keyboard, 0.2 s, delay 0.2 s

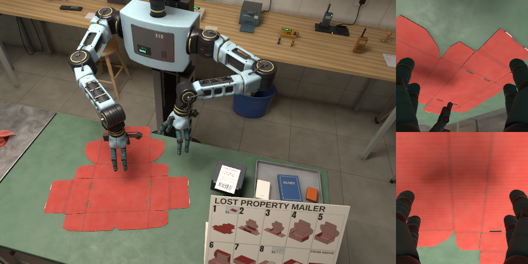R -261 971 750, 0 100 0, 7 0 -100, 112, tips 19 -66 131, 19 66 131, -19 66 131, -19 -66 131. L -55 911 783, -21 96 -20, 61 -3 -79, 112, tips 19 66 131, 19 -66 131, -19 -66 131, -19 66 131. Base. Camera 1882, 3 74 67, 100 -5 0

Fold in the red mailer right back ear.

R> a3 f23 s3 q1 x10 thumb 0 2 -1 index 0 0 -2 middle 0 0 -2 ring 0 0 -2 L> x23 index 0 2 1 middle 0 2 1 ring 0 -2 1
